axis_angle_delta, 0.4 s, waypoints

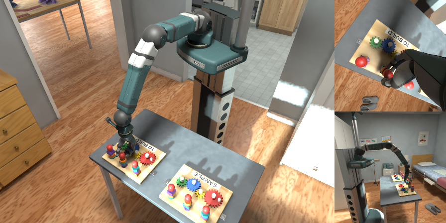R 641 147 104, 60 7 -80, -79 -9 -60, 35, tips 15 22 124, 22 72 125, 4 72 125. Base. Camera 852 863 1020, -42 -61 -67, -82 57 -2

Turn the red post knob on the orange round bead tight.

position: 0.0 0.3 -0.2; rotation: 0.00 0.00 -1.00 3.6; gripper: 2.4; thumb: 0.0 0.5 0.0; index: -0.1 -0.5 0.0; middle: 0.0 -0.5 0.0
base: 0.0 0.0 0.0
